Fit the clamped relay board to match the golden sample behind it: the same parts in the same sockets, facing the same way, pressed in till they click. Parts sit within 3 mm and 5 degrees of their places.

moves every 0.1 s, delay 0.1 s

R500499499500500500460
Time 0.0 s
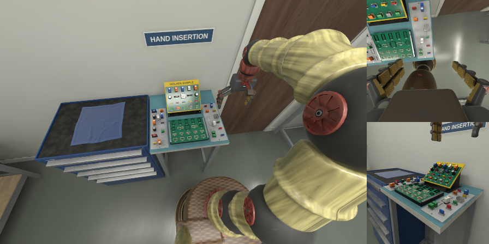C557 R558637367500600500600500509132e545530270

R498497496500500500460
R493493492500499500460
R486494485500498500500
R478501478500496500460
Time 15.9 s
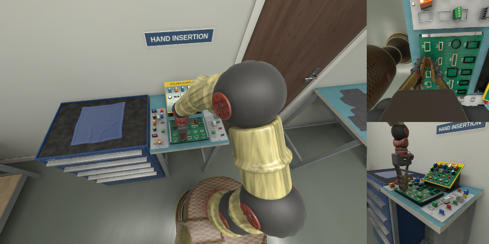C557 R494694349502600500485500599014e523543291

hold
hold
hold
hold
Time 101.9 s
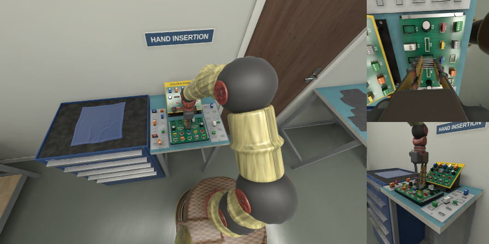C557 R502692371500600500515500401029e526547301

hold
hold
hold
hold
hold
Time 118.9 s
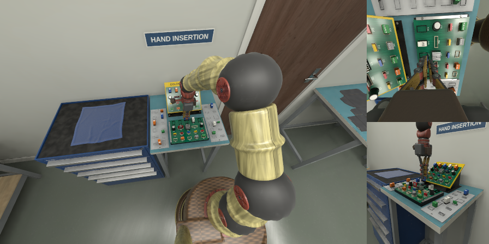C557 R505682376499600501515501401003e529544299

R534514484
R519517491
R507514497
R501507499
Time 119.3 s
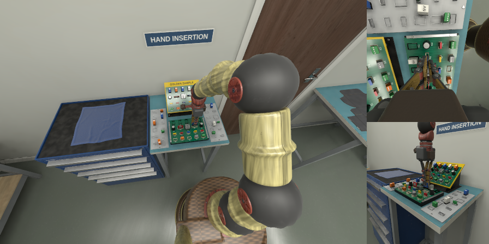C557 R514689372500600500515500401003e532545299

hold
hold
hold
hold
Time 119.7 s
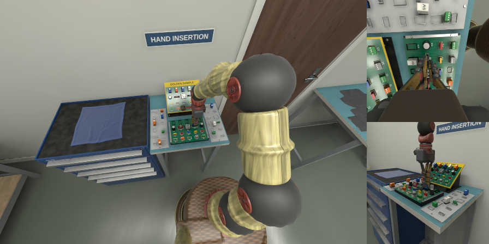C557 R514689372500600500515500401003e532545299

R501499500
hold
R501499499
hold
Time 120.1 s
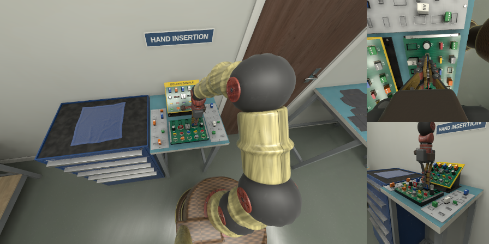C557 R514689372500600500515500401003e532545300

hold
R501500499
R501503499
R501506499
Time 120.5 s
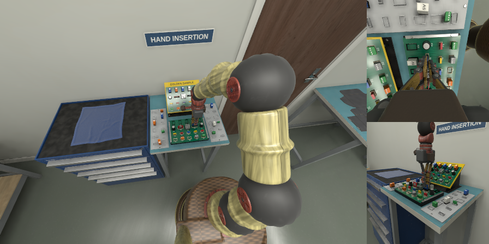C557 R514690372500600500515500401003e532546300

R501508499
R501507499
R501507498
hold
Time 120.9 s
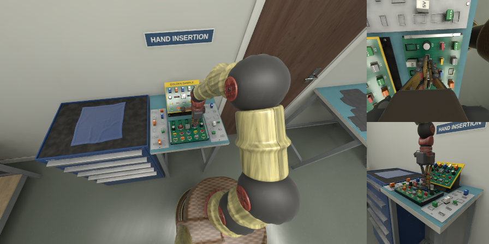C557 R514692373500600500515500401003e531547302

hold
R501502498500500500514
R501500498500500500507
R501499498
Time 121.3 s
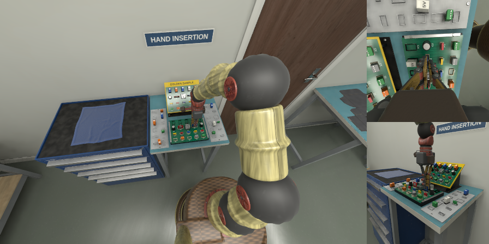C557 R513692373500600500515500401003e531547302

hold
hold
hold
hold
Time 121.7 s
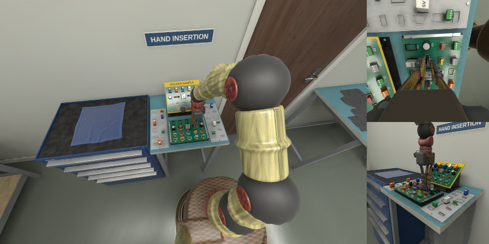C557 R514693372500600500515500401013e531547301

hold
hold
R501491500
R501483499
R503470499
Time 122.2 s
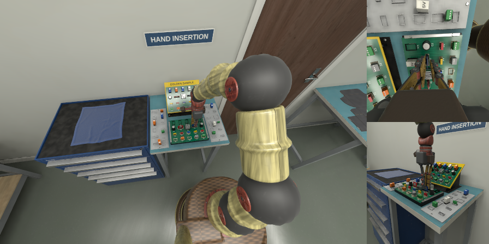C557 R514690372500600501515501401013e532545299

R508465496500500500514
R523469492500501500500
R540481486499502500500
R550491484499503500500
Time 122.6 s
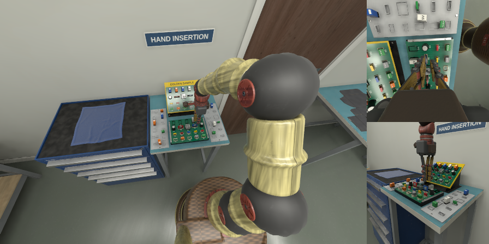C557 R522679370500600501514501401018e537540291

R552498484499503500500
R549509484499503499500
R544518485500503499500
R532527488
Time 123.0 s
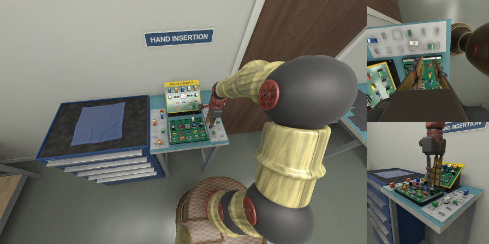C557 R540682364499600500509500400027e543540289

R520530493500501499500
R509525496
R503517498
R500506499
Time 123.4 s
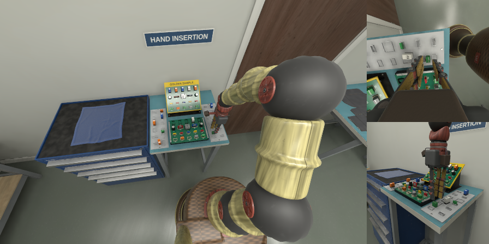C557 R546692362499600500508500400027e544543294

hold
hold
R501499498
hold
